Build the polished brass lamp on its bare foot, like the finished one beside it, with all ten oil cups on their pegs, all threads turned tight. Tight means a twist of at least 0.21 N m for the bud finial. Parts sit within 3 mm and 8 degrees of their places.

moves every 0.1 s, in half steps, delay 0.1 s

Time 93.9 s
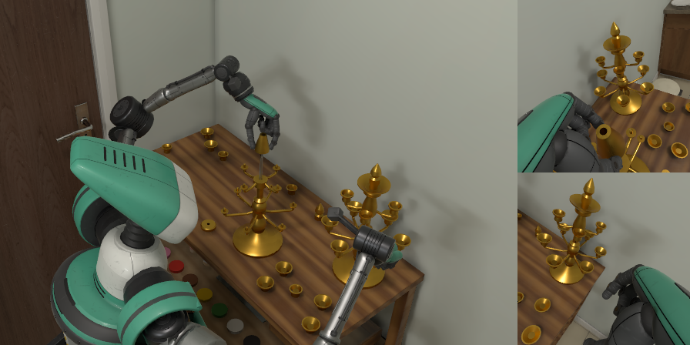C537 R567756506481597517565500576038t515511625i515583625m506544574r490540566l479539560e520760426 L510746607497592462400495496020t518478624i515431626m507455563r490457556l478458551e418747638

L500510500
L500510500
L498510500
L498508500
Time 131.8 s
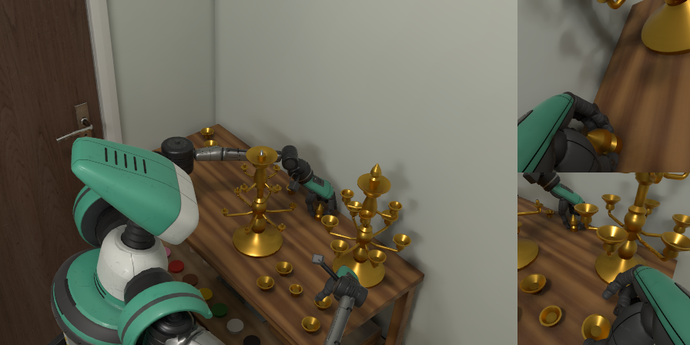C537 R554814541460587530558498582038t515511625i515583625m506544574r490540566l479539560e524778430 L557828633500600500400500509020t515473624i524436625m506438624r490460559l479460553e449776632

L496468502500488500500
L492438503500480500500e487466507
L486410503500472500500t501487497r499499499l500499499e483454509
L480396500500468500500t502485496i499509497m499505498e481450509
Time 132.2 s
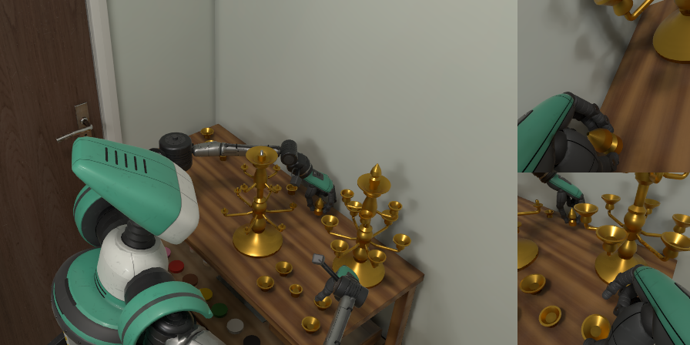C537 R555814541460587530558498582038t515511625i515583625m506544574r490540566l479539560e524778430 L556820634500600500400500499020t515473624i524436626m506438624r491459557l479459552e448773633

L474392500500466500500t502483496m499506498r499499499e479452508
L472392498500468500500i499510497r500499499e477454506
L468392495500468500500r500498499e482454503
L466394493500470500500t502484495i498510497e486452499
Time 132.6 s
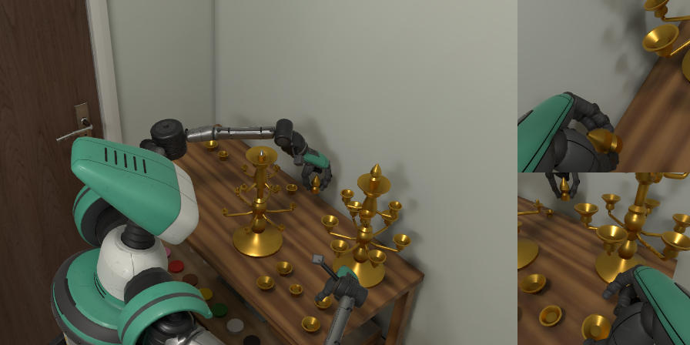C537 R555814541460587530558498582038t515511625i515583625m506544574r490540566l479539560e524778430 L551799634500600500403501476020t515472624i524436625m506438625r490458556l478458551e443763635

L463394491500470500500
L457398487500472502500
L455398484498474502500
L453400482498476500500
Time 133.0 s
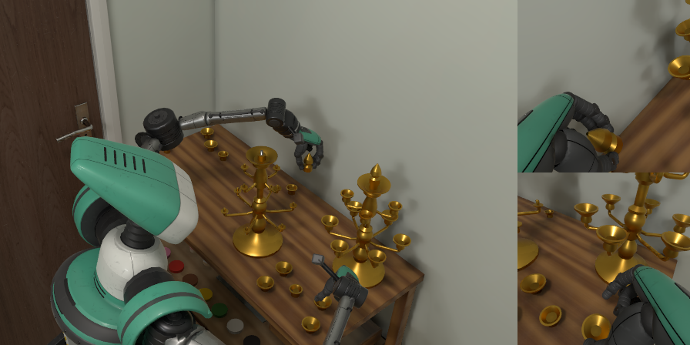C537 R554814541460587530558498582038t515511625i515583625m506544574r490540566l479539560e524778430 L543778632500600501410501456020t515472624i524436625m506438625r490457556l478458551e440754635

L449402480500478500500
L444404475500478502500e485458491
L440410471500478502500e483454489
L435416465500480502500
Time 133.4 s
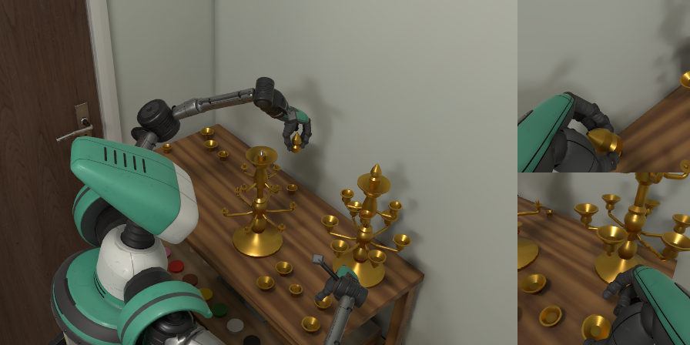C537 R554814541460587530558498582038t515511625i515583625m506544574r490540566l479539560e524778430 L532758628501600500419501441019t515472624i524436625m506438625r490457556l478458551e437746634

L431424460500482502500
L428438452500484502500
L426460444500484502500
L438482445500486502500e476480496
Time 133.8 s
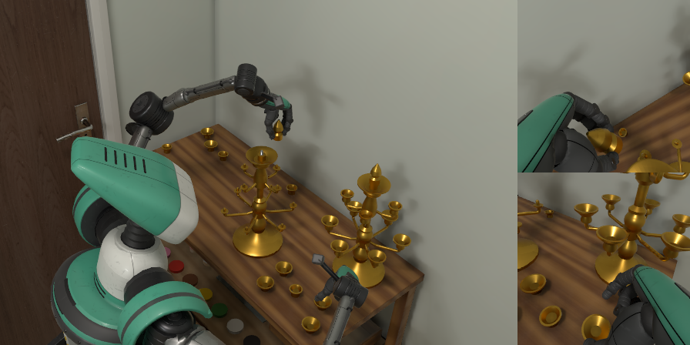C537 R554814541460587530558498582038t515511625i515583625m506544574r490540566l479539560e524778430 L518744619501600501428501431019t516472624i524436625m506438625r490457556l478458551e433739632

L456500452500492502500e474480496
L476506468498496502500e482484497
L491504485e492492497
hold
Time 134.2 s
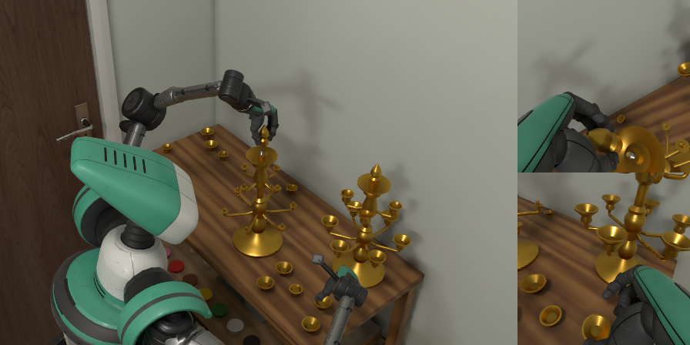C537 R554814541460587530558498582038t515511625i515583625m506544574r490540566l479539560e524778430 L510744611501600500432501427019t516472624i524436625m506438625r490457556l478458551e428736632

hold
hold
hold
L498498498
L498498498
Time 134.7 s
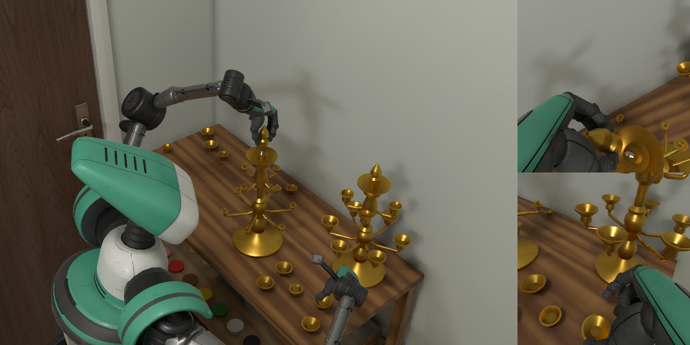C537 R554814541460587530558498582038t515511625i515583625m506544574r490540566l479539560e524778430 L510744611500600500432500427019t516472624i524436625m506438625r490457556l478458551e428736631

hold
hold
L498498496
L497498492
L497500488
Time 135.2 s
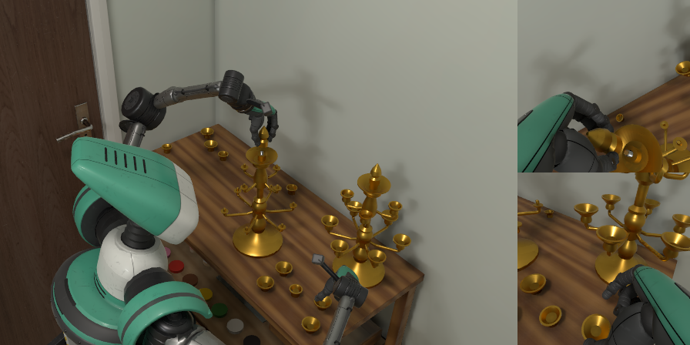C537 R554814541460587530558498582038t515511625i515583625m506544574r490540566l479539560e524778430 L510744610500600500432500427019t516472624i524436625m506438625r490457556l478458551e428735631

L497500488500500498500
L497502488
L497500490
L497500488
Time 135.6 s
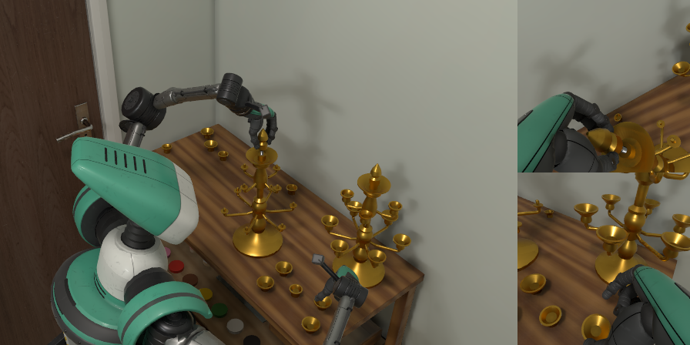C537 R554814541460587530558498582038t515511625i515583625m506544574r490540566l479539560e524778430 L509745608501600500432501427019t516472624i524436625m506438625r490457556l478458551e428735631

L497500488
L497502490500500498500
L498506496
L500508502
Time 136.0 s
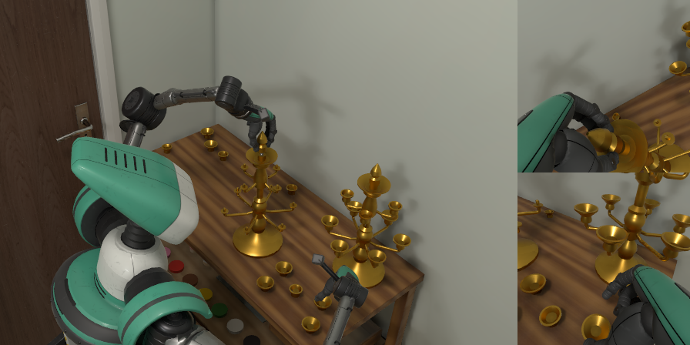C537 R555814541460587530558498582038t515511625i515583625m506544574r490540566l479539560e524778430 L509745606502600500432501427019t516472624i524436625m506438625r490457556l478458551e428735631

L500510502t501484496i498511497
L498510500
L498510500
L498510500
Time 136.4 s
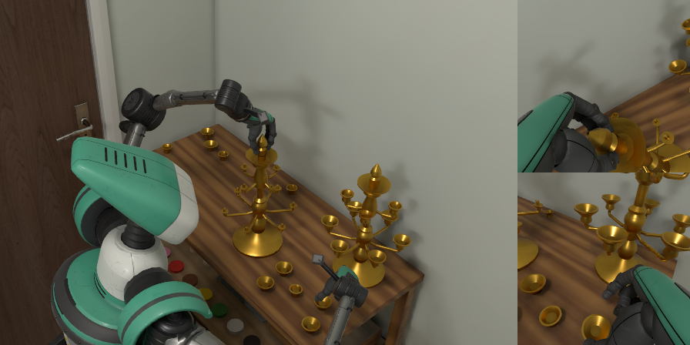C537 R555814541460587530558498582038t515511625i515583625m506544574r490540566l479539560e524778430 L509748606502600500432501427019t515472624i524435626m506438625r490457556l478458551e428736632

L498498500
hold
hold
L498498500
